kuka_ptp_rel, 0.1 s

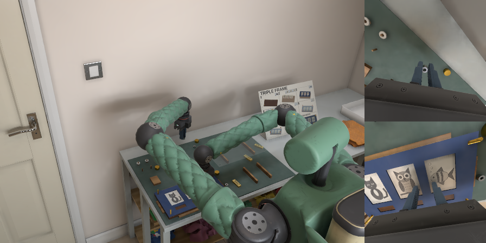R joints 90 19 -98 116 -94 83 -82, 580 112 40, 0 0 -100, -1 -100 0, 34. L joints 101 16 -113 69 107 -76 77, 955 15 87, 0 0 -100, 48 -88 0, 14. Torso joints 504. Base. Camera -443 775 1188, 74 -40 -53, -47 -88 1

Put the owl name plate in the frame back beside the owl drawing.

R: PTP_REL {A1 0.88, A2 0.81, A3 0.83, A4 0.78, A5 1.19, A6 0.66, A7 -0.14}
R: GRIP(31.2)
L: PTP_REL {A1 0.74, A2 2.49, A3 -0.23, A4 3.88, A5 -0.83, A6 0.41, A7 0.50}
L: GRIP(9.3)
SET_base({forward 0.0, left -0.1, turn_left -0.04})
